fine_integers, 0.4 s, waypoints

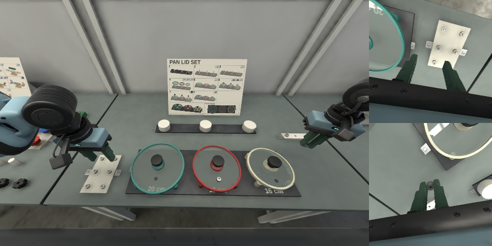R 435 -446 124, 0 -1 -100, 43 90 -1, 14. L 381 270 126, 0 0 -100, 2 100 0, 52. Base. Head 0 46. Camera 180 0 495, 70 0 -72, 0 -100 0
43507,-44577,12435,6964,30563,-128,1430,38050,27023,12644,-249,-31392,16,5205,0,0,0,-14,8018

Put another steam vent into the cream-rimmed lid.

34363,-33316,12610,1760,31375,-66,0,38055,27023,12646,-251,-31396,12,5205,-7,2,0,-11,8014
